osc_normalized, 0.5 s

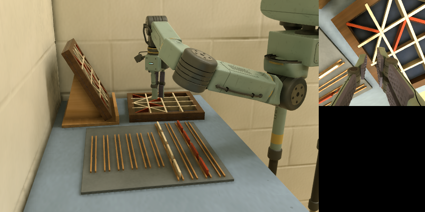R 547 -293 916, 0 0 -100, -71 -71 0, 18. Base. Camera 956 851 1281, -33 -89 -32, -94 34 0

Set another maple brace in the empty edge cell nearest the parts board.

[0.081, 0.300, -0.029, -0.007, -0.002, -0.555, 0.70, 0.000, 0.000, 0.000]
